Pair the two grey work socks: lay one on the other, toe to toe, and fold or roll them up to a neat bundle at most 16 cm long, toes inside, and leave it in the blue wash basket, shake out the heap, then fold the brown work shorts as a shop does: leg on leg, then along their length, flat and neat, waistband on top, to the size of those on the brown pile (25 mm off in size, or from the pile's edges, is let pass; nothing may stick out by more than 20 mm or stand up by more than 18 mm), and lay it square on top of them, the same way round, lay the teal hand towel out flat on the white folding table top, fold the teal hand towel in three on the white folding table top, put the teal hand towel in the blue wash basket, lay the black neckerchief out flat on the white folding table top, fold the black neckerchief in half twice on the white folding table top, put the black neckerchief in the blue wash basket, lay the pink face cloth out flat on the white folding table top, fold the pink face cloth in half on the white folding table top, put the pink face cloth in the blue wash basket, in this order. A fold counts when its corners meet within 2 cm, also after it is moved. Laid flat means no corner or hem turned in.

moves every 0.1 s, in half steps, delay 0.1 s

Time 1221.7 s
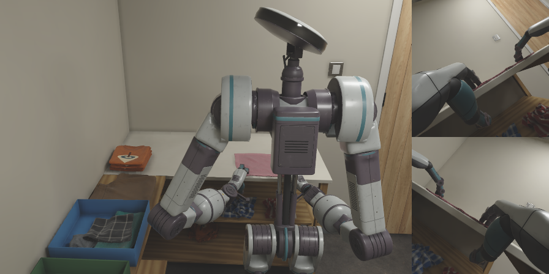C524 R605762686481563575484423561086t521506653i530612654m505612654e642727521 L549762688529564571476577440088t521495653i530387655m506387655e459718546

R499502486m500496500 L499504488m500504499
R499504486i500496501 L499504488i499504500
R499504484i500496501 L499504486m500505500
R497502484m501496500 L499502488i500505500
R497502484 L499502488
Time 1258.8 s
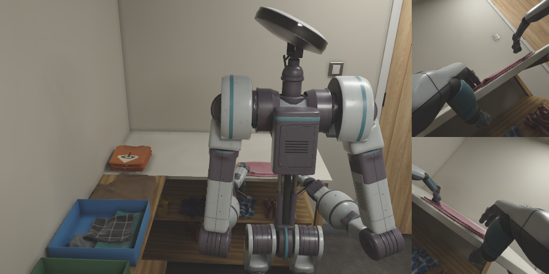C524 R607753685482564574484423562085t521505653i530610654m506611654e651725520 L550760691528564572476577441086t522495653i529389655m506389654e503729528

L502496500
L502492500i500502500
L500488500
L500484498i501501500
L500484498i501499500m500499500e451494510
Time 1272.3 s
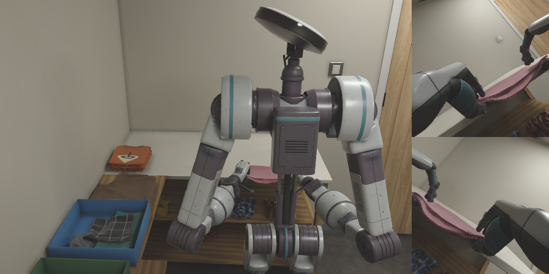C524 R606750682484564575487423563022t522533654i530575655m506576655e647725516 L552750686527565572478576439014t522465653i530432655m506429654e478723530

R501502494t500506500i500493500m500495500 L498502496i500505500m500505500
R501502494t500506500i500493500m500495500 L499502494t500496500i500506499m500505500
R501502494t499506500i500492500m500495500 L498502496t500494500m500505500
Rt499506500i500492499m500495500 L498502496t500493500m500505500
R500502498t500507500m500495500 Lt499495499m500505499
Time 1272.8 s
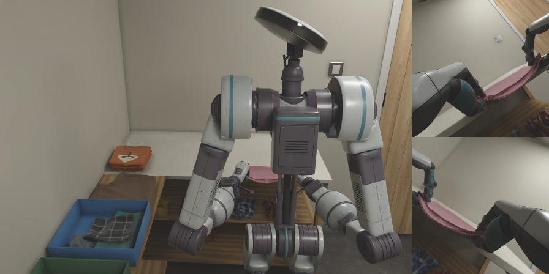C524 R606750681484564575487423563006t522540654i530566656m506568655e646725515 L551750685527564572478576439005t522461654i530436655m505435656e479724528

Rt500508499m500494499 L500500498t501485496i499511496m501506497
R500502498t500504499m500494500 Lt502473490i499519492m501510494
Rt500511497i500491497m500497498 Lt503463485i498525488m501513493
Rt501524492i499483493m500494496 Li497524489
Rt503535487i498476490m501491494 Lt503465486i494522489
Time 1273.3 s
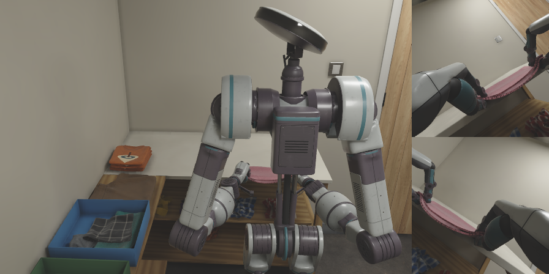C524 R606750681484564575487423563002t522542654i531565656m506565655e646724514 L551750684527564572478576439001t522459653i531438655m504437655e480723528

Rt504538484i497474488m501489494 Li497523489
Rm501489494 Lt504465486
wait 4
R502492502498500498500 L500492504
R501482506496500498500 L501482508498500502500e432486542
R501470512494500499500 L501470512496500502500e393474573
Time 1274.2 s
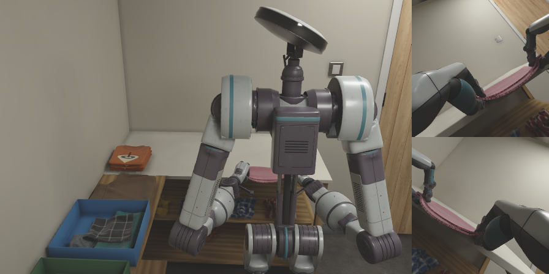C524 R606749681484565574486424563001t523543654i532564655m506565655e648724515 L551749685527565572478576439001t521458653i530438655m503437655e474723531

R499464516492500499500 L499464516494498503500
R500452522492500497500 L500456520492500503500
R502448524490500497500 L502450524490500503500
R502448528490500497500 L502450526490500503500
R499450530488500499500 L502450528490500505500e440462591
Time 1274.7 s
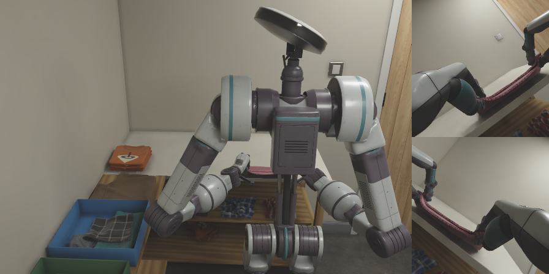C524 R606739686486570570485429569001t523543654i532564655m506565654e663723526 L551739689524570567477572434001t521459653i530438655m503437655e451714553

R499450532488500499500e566484572 L501452530490500505500e448462592
R501450534490500497500 L499450534490500503500
R499454536490500497500 L501454534488500503500
R499454536488500499500 L501452536488500503500
R499452538488500497500 L501454538490500503500
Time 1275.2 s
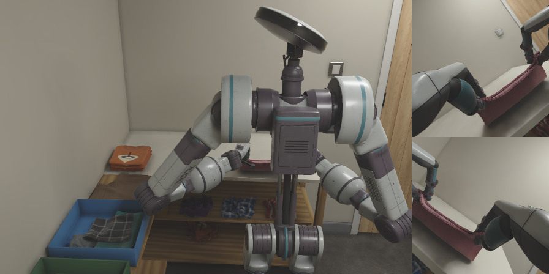C524 R605727694487577563484436575001t523543654i532564655m506565654e675719545 L551727698521577561475564428001t521459653i530438655m503437655e441706575

R499454538488500497500 L499456538490500503500
R498454540490500497500 L499456538490500505500
R498456540490500499500 L498454540490498505500e489466573
R496456540490500499500 L498456540490498503500
R498456540492502499500 L498456540492500501500
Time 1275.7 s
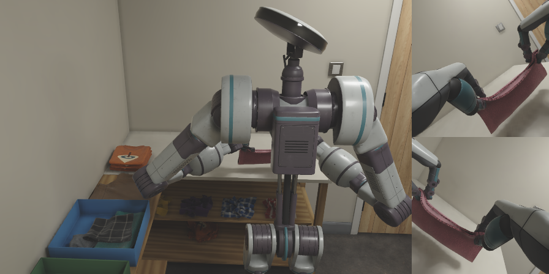C524 R605715704489583555483444581001t523543654i532563655m506565654e680716564 L551715707517582554473557422001t521459653i530438655m503437655e439698593

R496456540492502499500 L497458538492500501500
R496456540492500499500t503538484 L497458538492498503500
R496456540492500497500 L496456540494498503500
R496458542494500497500e502478568 L498458542494500501500
R496458542494500499500 L496460542492500501500
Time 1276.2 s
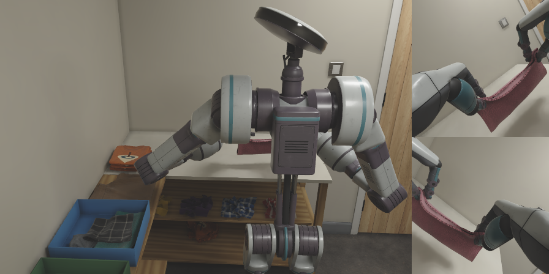C524 R604705714491587549484450585001t522542654i532563655m506564654e680712582 L550705717515586548473551418001t521459653i530438655m503437655e440692606

R496458542492500499500 L496460542492500501500
R494462542492500499500 L496462540494498503500
R494462544494500497500 L496460540494498503500e508472547
R496464540494500497500 L497464538494500501500e506472545
R497468534494500499500 L495468536494500501500e505476537
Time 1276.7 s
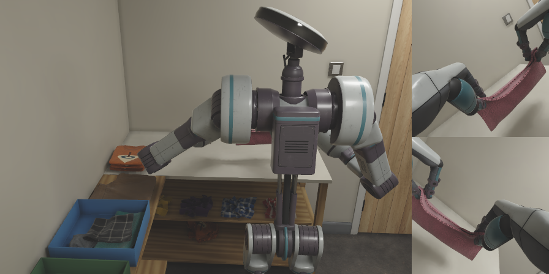C524 R603695725492589544483455588001t522542654i532563655m506564654e678706599 L549694728513589543473545415001t521459653i530438655m503437655e442685618

R496478526 L496480526e506484527
R496482518498500500500 L498480518
R499490508 L499490508
hold
hold
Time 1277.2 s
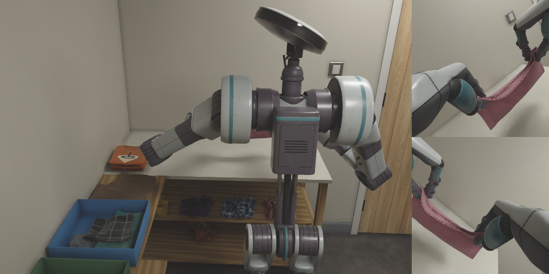C524 R602690730492591541483458589001t522542654i532563655m506564654e676704605 L548690733513590541473543414001t521459653i530438655m503437655e443683622

hold
hold
L498502500498500502500
hold
L500500500
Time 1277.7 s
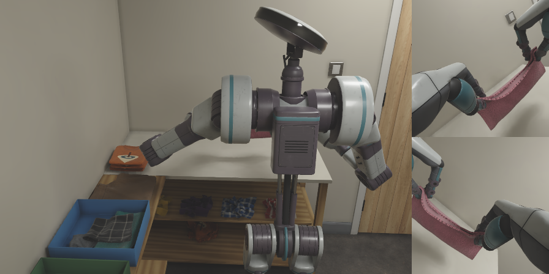C524 R602690730492591542483458589001t522542654i532563655m506564654e676704605 L548690733512591540472542414001t521459653i530438655m503437655e443682622

hold
hold
hold
hold
hold
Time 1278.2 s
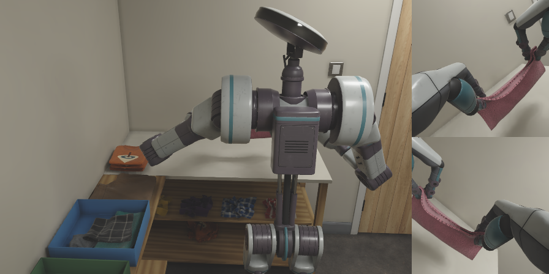C524 R602690730492591542483458589001t522542654i532563655m506564654e676704604 L548690733512591540472542414001t521459653i530438655m503437655e443682622

hold
hold
B500500501
B500500504
B501500511
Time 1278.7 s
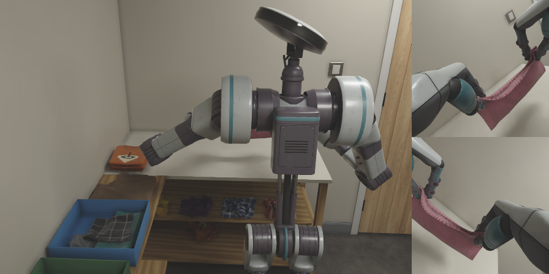C524 R602690730492591542483458589001t522542654i532563655m506564654e676704605 L548690733512591540472542414001t521459653i530438655m503437655e442682622

B502501519
B502501527
B503501533
B504501540
B504502547
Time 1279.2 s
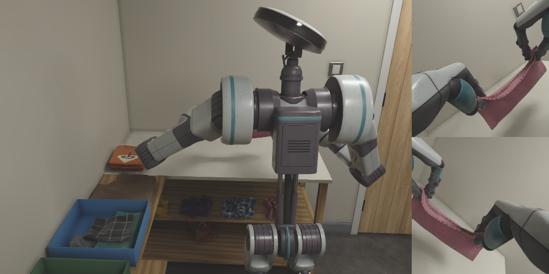C524 R586690733489591541475458587001t523542654i532563655m506564654e669704617 L532690731509591541480542412001t521459653i530438655m503437655e436682610

B504502553
B505502558
B505502564
B506503569
B506503574
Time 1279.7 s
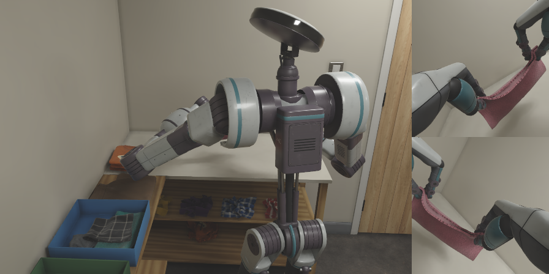C524 R547690735481591537458458580001t523543654i532563655m506564654e652704640 L495690723500591542499542409001t521459653i530438655m503437655e425682583

B507503578
B507503581
B507503583
B507504586
B507504588
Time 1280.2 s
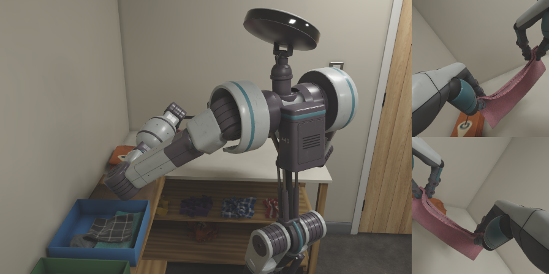C524 R494690726471591530437458565001t523543654i532563655m506564654e621704664 L447690698488591540524542413001t520459653i530438655m503437655e420682544

B507504589
B507503589
B507503588
R502500500500500500500 B507503587
B507503586
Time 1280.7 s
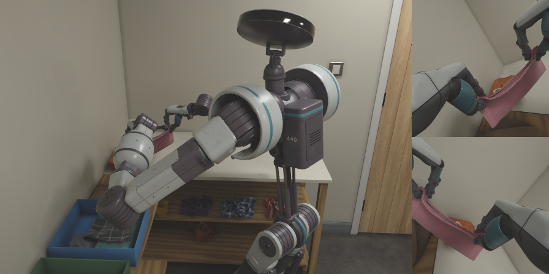C524 R441690697463591520420458542001t523543654i532563655m506564654e581704678 L405690657476591535551542425001t520459653i530438655m503437655e428682501

L500500498500498500500 B507503584
R500498500 B507503581
B507503578
B507503574
B506503570
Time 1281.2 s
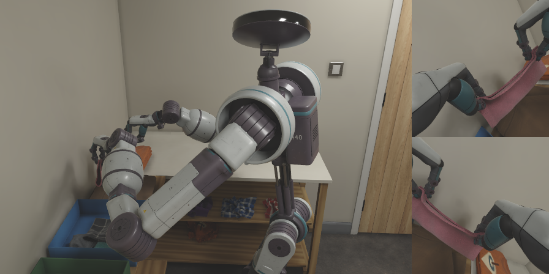C524 R402690658459591508411458517000t523543654i532563655m506563654e542704680 L380690608467591526571542443001t519459653i530438655m503437655e446682467

B505503565
B505502560
B505502554
B504502547
B503502540
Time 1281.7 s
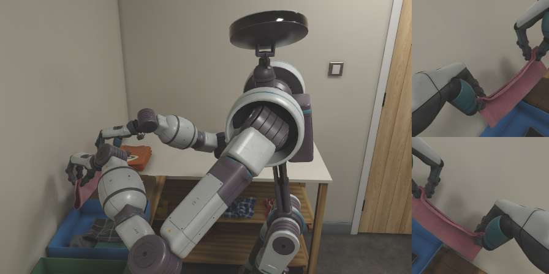C524 R382690622458591499409458497000t524543654i532563655m506563654e515704674 L371690568462591518581542460001t519459653i530438655m503437655e465682446

B503501534
B502501527
B502500520
B501500512
B500500506
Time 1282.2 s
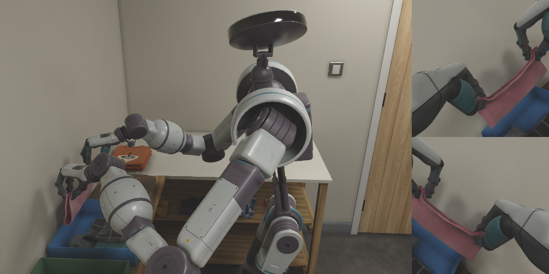C524 R375690603458591495410458488000t524543654i532563655m506563654e503704670 L369690549460591514585542469001t519459653i530438655m503437655e475682438

hold
hold
hold
hold
hold
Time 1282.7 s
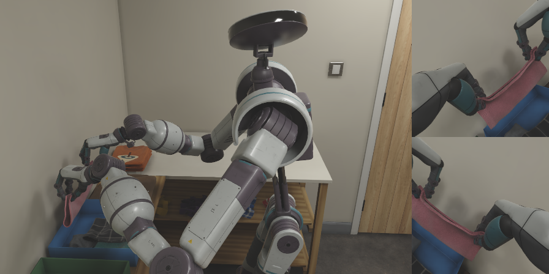C524 R375690603458591494410458487000t524543654i532563655m506563654e503704670 L370690548460591514585542469001t519459653i530438655m503437655e475682438

R500504496 L500504496
R501508492 L503508492500498500500
R501514486 L503514486500496500500
R500518482 L506518482500496500500
R500524480 L506522478500496500500
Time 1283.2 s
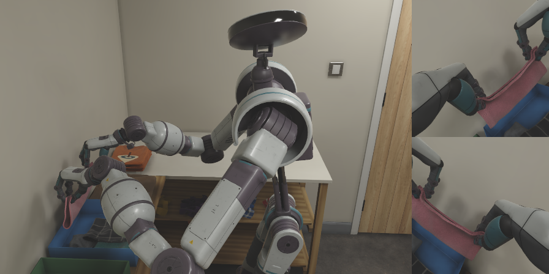C524 R375692601458591494410458487000t524543654i532563655m506563654e504705668 L370692546460591513586542470001t519459653i530438655m503437655e477683437

R500528480 L506526478500494500500
R501530484 L506530482500494500500
R503528488 L507530489500494500500
R505530494 L507530493
R504532498 L508530497500496502500
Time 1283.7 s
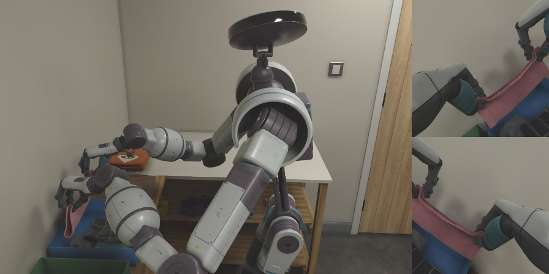C524 R375699596458591494410458487000t524543654i532563655m506563654e506709665 L372699542460591512587542474001t519459653i530438655m503437655e482686435

R504532500500500502500 L508532499
R506532499 L508534501
R506534499500502502500 L506534499500498500500
R506534499 L506534499e514510499
R508532499 L506532501502498502500e514510499
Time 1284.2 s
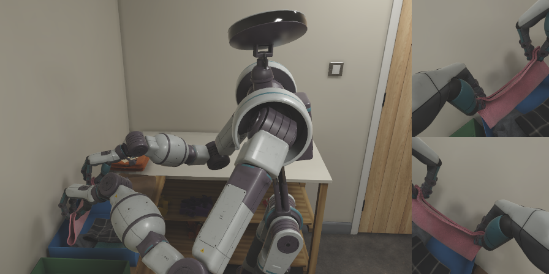C524 R377708596457590494410457488000t524543654i532564655m506563654e512712664 L373708542459590511587543476001t519459653i530438655m503437655e487690436

R506526501500500502500 L504526500e514510501
R506524501 L506524501
R504514500 L502514500
R502508500
hold
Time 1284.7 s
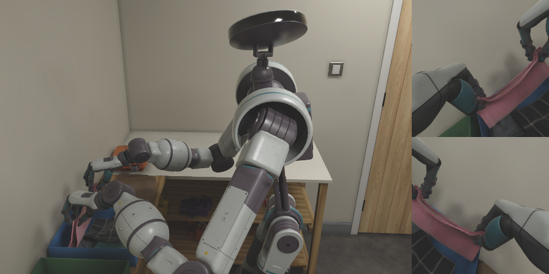C524 R378713596457590494411456489000t524543654i532564655m506563654e515714663 L374713542458590512587544477001t519459653i530438655m503437655e489692436

hold
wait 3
R500498500
L502498498
hold
L500500500
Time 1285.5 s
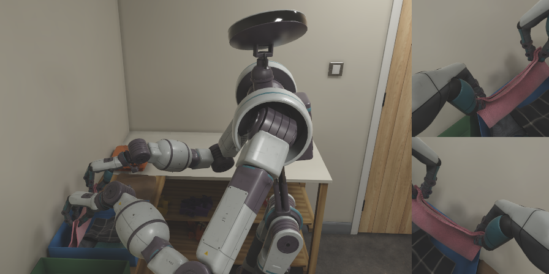C524 R378713596457590494411456489000t524543654i532564655m506563654e515714663 L375713542458590512587544477001t519459653i530438655m503437655e489692436

hold
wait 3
R502502502 L502504498
R504506502 L502508498
R504512500500500502500 L504512500500500502500
R506516501 L504516500
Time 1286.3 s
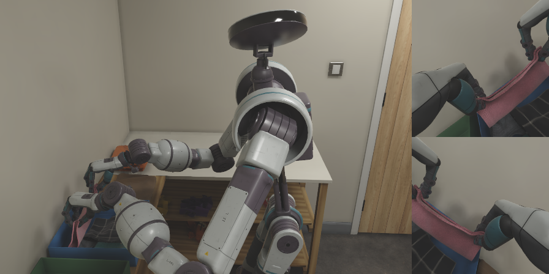C524 R378714596457590494411456489000t524543654i532564655m506563654e516714663 L375715542458590512587544477001t519459653i530438655m503437655e490693436

R508520501500502502500 L506520499500498502500
R510520501500502504500 L508520499
R512520499 L512520499500498502500
R514518499 L514518499
R516516499500500502500 L516516499502500504500
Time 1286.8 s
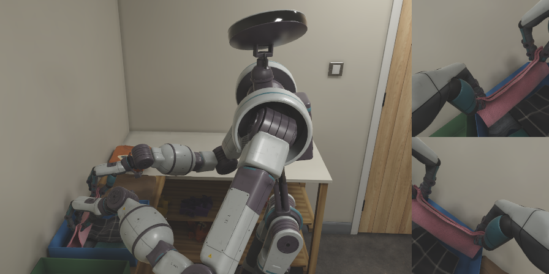C524 R381719596454589494412454490000t524543654i532564655m506563654e521716662 L377720542456589511586545478001t519459653i530438655m503437655e494696437

R518518500e524506502 L516518497
R520518500500502502500e524508502 L520518498500498502500
R520514498 L520514498500498502500
R522520498502502502500 L522518498500498502500
R520514500 L518514498
